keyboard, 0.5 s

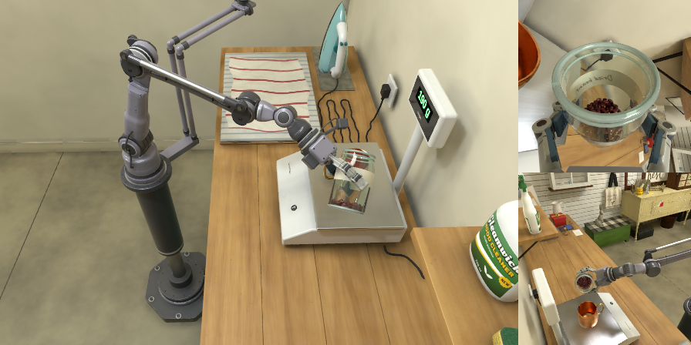R 233 717 589, 71 46 -54, 5 -79 -60, 86. Camera 952, 0 75 66, 100 0 0

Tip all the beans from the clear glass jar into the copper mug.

> d5 r2 w11 k14 j5 x16
